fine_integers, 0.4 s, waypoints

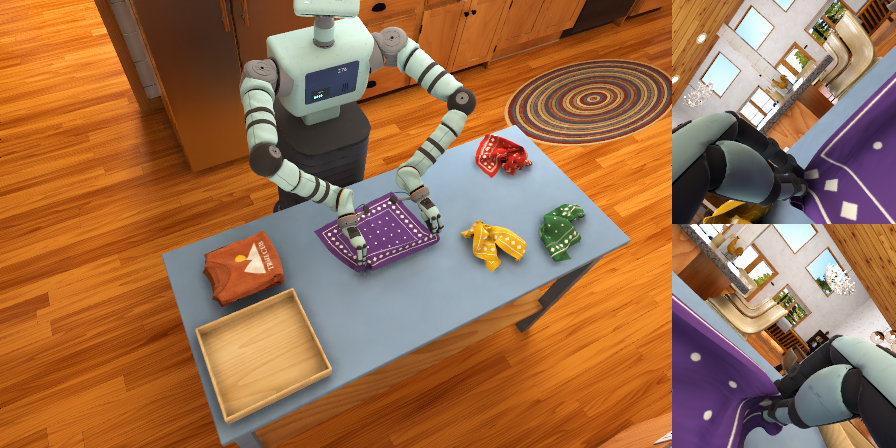R 609 -128 894, 53 -7 -85, 84 -11 53, 0, tips 12 32 106, 19 43 106, 3 43 106. L 606 139 894, 52 8 -85, -84 -13 -53, 0, tips 14 -33 105, 18 -43 106, 3 -39 104. Base. Camera 1184 -519 2098, -50 26 -82, 42 91 3
60884,-12761,89365,20102,17644,5070,0,1169,3239,10582,1887,4273,10572,305,4255,10579,60556,13922,89392,-20261,17423,-4932,0,1368,-3326,10546,1845,-4315,10571,274,-3918,10438,0,0,0

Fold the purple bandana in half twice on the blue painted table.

61154,-12664,87808,20149,17710,4973,0,1572,5926,9383,1557,2592,9812,397,3436,10147,60776,13932,87929,-20251,17417,-4945,0,1537,-5905,9372,1586,-2656,9763,432,-3377,10137,1,-10,-1
